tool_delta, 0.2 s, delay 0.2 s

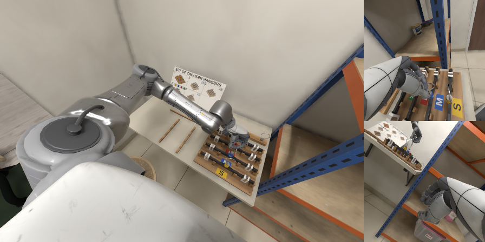R 300 782 -218, 23 87 44, 41 -50 76, 26, tips 15 30 134, 25 71 135, 6 72 136, -11 72 131. L 269 569 289, 1 96 -27, -100 0 -4, 0, tips 19 -45 123, 20 -57 124, 7 -48 69, -11 -46 61. Base. Head 33 51. Camera 1593, 0 78 63, 100 0 0

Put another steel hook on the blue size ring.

R500500500500500500501t500500500 L496497499t501489495i501510495m500500500r500500500 B500500500
